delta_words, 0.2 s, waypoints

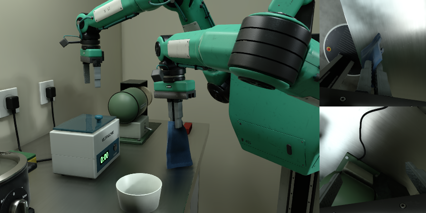R -249 148 1057, 0 100 0, -51 0 86, 110. L 48 224 780, 7 100 -6, -77 9 63, 6. Camera 351, 0 22 98, 100 -1 0

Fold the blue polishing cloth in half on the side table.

R right 0 tipaway 0 L left 18 down 17 away 14 tipnear 2 tipright 2 open 1
